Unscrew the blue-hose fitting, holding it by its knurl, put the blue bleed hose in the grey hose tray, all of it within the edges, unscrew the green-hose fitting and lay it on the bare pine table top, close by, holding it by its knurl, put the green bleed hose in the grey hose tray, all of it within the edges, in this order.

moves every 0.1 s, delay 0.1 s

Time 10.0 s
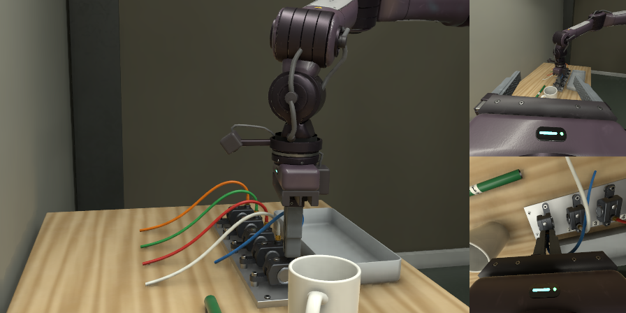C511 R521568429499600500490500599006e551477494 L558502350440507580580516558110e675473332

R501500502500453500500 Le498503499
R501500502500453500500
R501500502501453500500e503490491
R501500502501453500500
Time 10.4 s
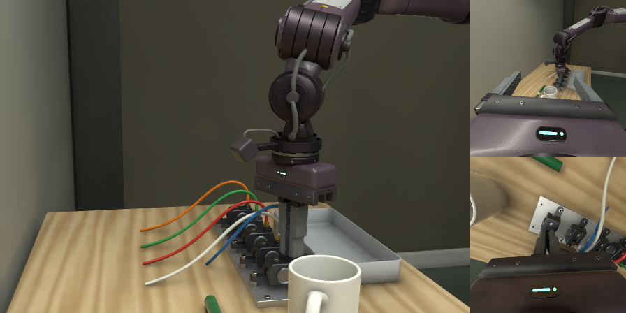C511 R521568429500600500428500570006e552473493 L558502350440507580580516558110e674473332

R501500502500453500500
R501500502500452500500e504488491
R501500502500453500500
R501500502500453500500
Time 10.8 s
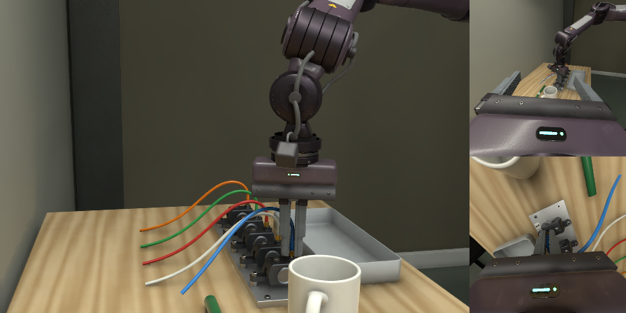C511 R521568429500600500400500504006e553467491 L558502350440507580580516558110e675473332

R501500502500453500500
R501500502500453500500e502497495
R501500502500453500500e501501496
R501500502500456500538e500504498
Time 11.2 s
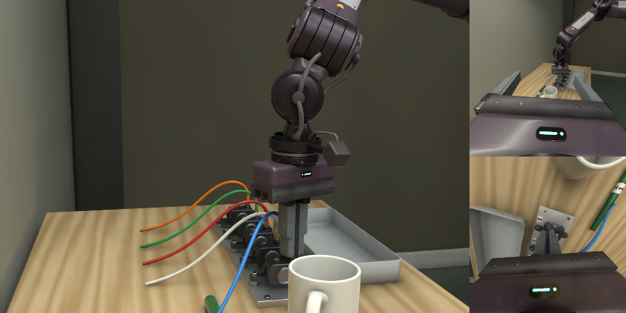C511 R521568429500600500423500436006e554463489 L558502350440507580580516558110e675473332

R501500502500469501500
R501500502500486500500
R501499501500506500500
R501499501500523500500
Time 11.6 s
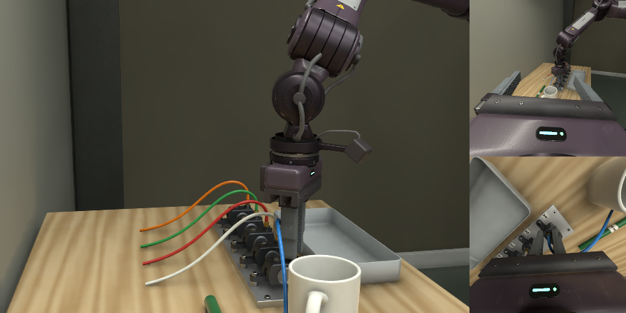C511 R521568429500600500460500408025e554463489 L558502350440507580580516558110e675473332

R501499501500538500500
R500499501500549500500
R501499502500553500500
R501499502500554500500
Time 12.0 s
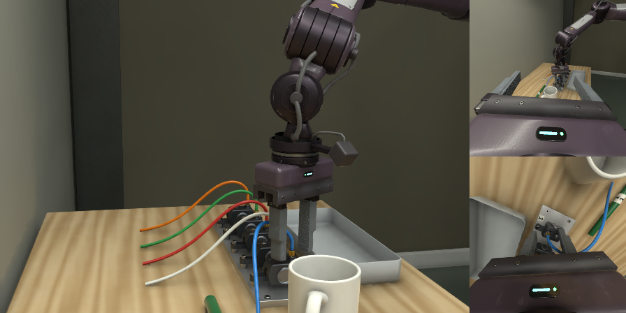C511 R521568429500600500419500442044e553468491 L558502350440507580580516558110e675473332

R501499502500554501500
R501500501500554501460e500510498
R501500501500554500460e500504495
R501499501499551500460e500502497
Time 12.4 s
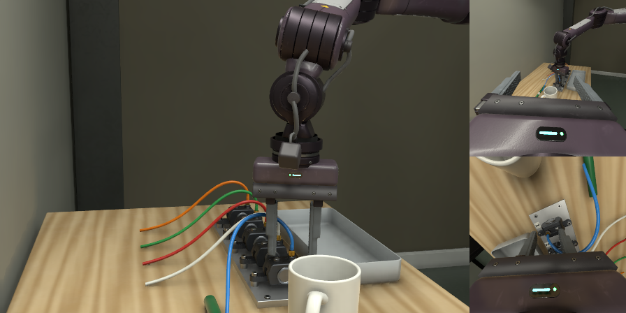C511 R521568429499600500402499521044e552473493 L558502350440507580580516558110e675473332

R501499501499535500463 Le497503499
R501500502500515500500e501498495
R501500502500495500500
R501500502500478500500
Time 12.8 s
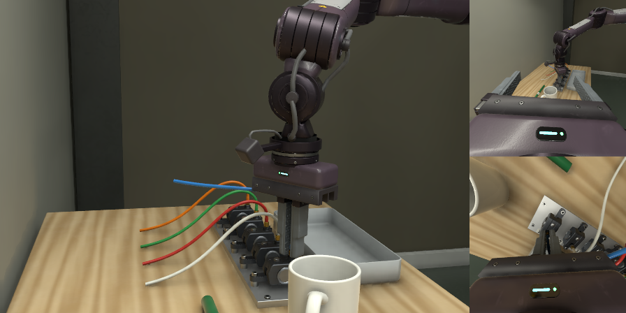C511 R521568429499600500427500568007e552473493 L558502350440507580580516558110e674473332

R501499502500461500500
R501499502501450500500
R501499502501447500500
R501499502500446500500
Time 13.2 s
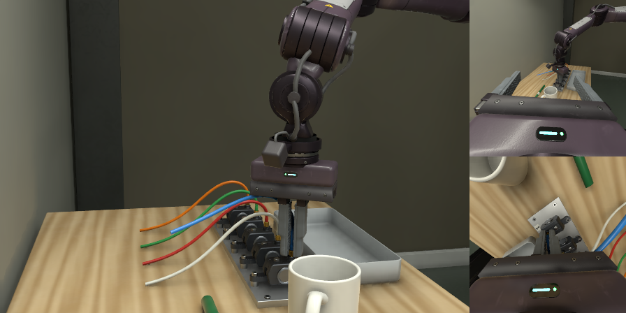C511 R521568429500600500402500520007e552470491 L558502350440507580580516558110e675473332

R501498502500446500500
R501498502500446500500
R501498502500446500500
R501498502500450501500e503494494
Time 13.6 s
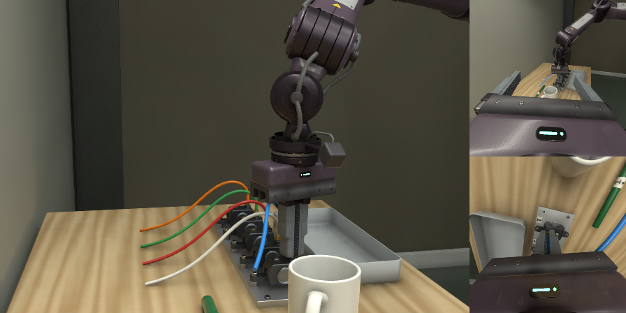C511 R521568429500600500419500441007e553465490 L558502350440507580580516558110e675473332

R501498502500469501500
R501498502500490500500
hold
R501498502500500500500
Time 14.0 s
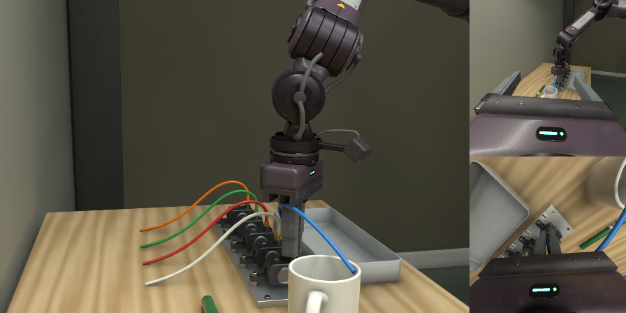C511 R521568429500600500456500410007e554462489 L558502350440507580580516558110e675473332

hold
hold
hold
hold
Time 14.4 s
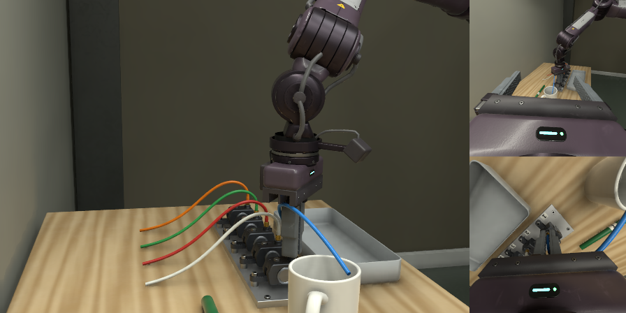C511 R521568429500600500456500410007e554462489 L558502350440507580580516558110e675473332

hold
hold
hold
R501499502500496500537
R501499502500495500500
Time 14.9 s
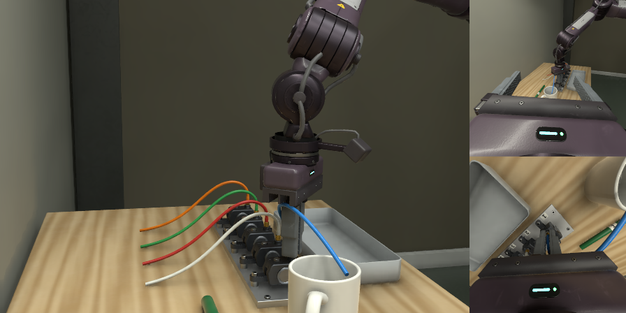C511 R521568429500600500457500410007e554462489 L558502350440507580580516558110e675473332

R501499502500507500500
R501499502500522500500
R501500501500537500500
R501500501500549500500
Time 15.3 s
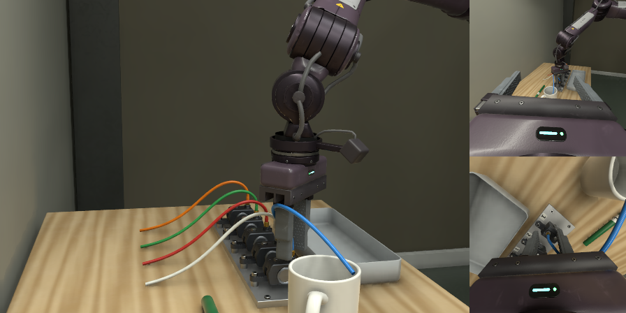C511 R521568429500600500439500420043e554463489 L558502350440507580580516558110e675473332

R501500501500554500500
R501499502500554500500
R501499502500554500500
R501500502500554500460e499512499
